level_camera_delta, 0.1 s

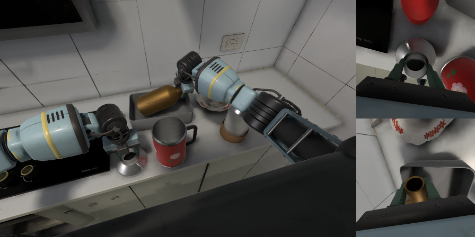R 19 485 599, -11 91 40, 30 42 -86, 44. L -191 545 285, 0 100 -1, 94 0 34, 54. Base. Head -16 49. Camera 609, 0 76 65, 100 0 0

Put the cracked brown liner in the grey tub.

R497531499498506502491 L500501500500500500490 B500500500
